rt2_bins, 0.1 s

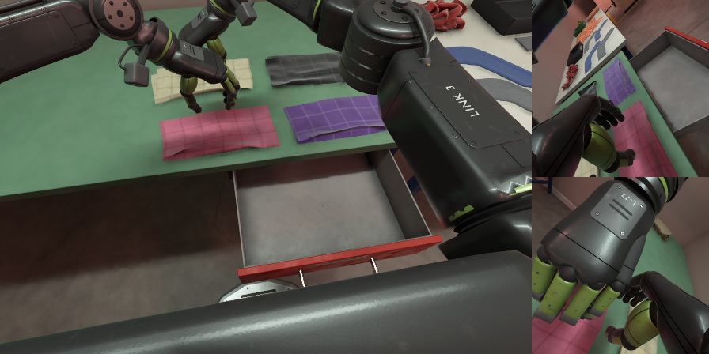R 597 42 969, 0 1 -100, -8 100 1, 48, tips 15 15 124, 21 78 125, 4 78 125, -12 79 121, -28 81 109. L 500 32 972, 6 1 -100, -8 100 0, 48, tips 15 -15 124, 21 -78 125, 4 -78 125, -13 -79 122, -27 -81 109. Base. Head -10 60. Camera 90 -10 1362, 49 -8 -87, -17 -99 0

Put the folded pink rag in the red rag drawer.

0 128 128 120 128 128 128 128 128 128 128 128 128 128 128 128 128 128 128 128 128 128 128 128 128 119 128 128 128 127 128 128 128 128 128 128 128 128 128 128 128 128 128 128 128 128 128 128 128 128
